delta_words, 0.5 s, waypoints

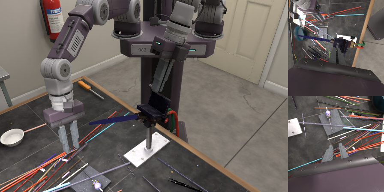R -234 612 558, 6 97 -23, -74 -12 -67, 24. L 43 413 615, -29 93 -23, 72 37 59, 4. Camera 693, 0 59 81, 100 -1 0

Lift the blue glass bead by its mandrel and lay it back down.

R down 5 tipnear 1 tipleft 1 L right 9 down 10 near 1 tipaway 2 ccw 4 tipright 3 close 4
